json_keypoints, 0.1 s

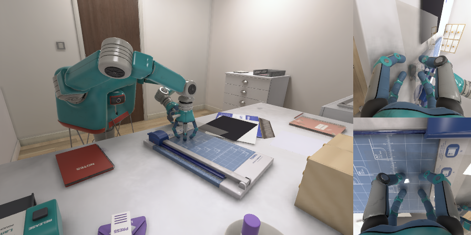R 531 -166 30, 0 1 -100, -21 98 1, 40, tips 0 -27 123, 26 0 123, 0 27 123, -26 0 123. L 482 18 28, 69 -48 -53, 71 37 59, 40, tips 0 27 123, 26 0 123, 0 -26 123, -27 0 123. Camera 656 -879 376, -21 92 -34, 97 23 1
{"right": {"points": [530.5, -167.3, 150.5, 537.4, -195.8, 30.3, 524.5, -137.1, 30.7], "thumb": [0.0, -26.8, 123.0], "index": [25.9, 0.0, 122.8], "middle": [0.0, 26.7, 123.0], "ring": [-26.4, 0.0, 122.9]}, "left": {"points": [398.9, 75.5, 91.9, 503.6, 28.8, 45.6, 460.7, 6.3, 10.2], "thumb": [0.0, 26.9, 123.4], "index": [26.5, 0.0, 123.4], "middle": [0.0, -26.5, 123.4], "ring": [-26.7, 0.0, 123.3]}}

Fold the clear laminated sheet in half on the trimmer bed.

{"right": {"points": [529.5, -168.0, 146.1, 536.0, -196.3, 26.0, 523.2, -138.4, 26.3], "thumb": [0.0, -26.5, 122.7], "index": [30.6, 0.0, 123.8], "middle": [0.0, 26.6, 123.2], "ring": [-26.5, 0.0, 122.8]}, "left": {"points": [408.6, 68.9, 92.0, 513.3, 22.1, 45.7, 470.4, -0.4, 10.3], "thumb": [0.0, 27.1, 123.5], "index": [26.8, 0.0, 123.5], "middle": [0.0, -26.8, 123.5], "ring": [-27.0, 0.0, 123.4]}}
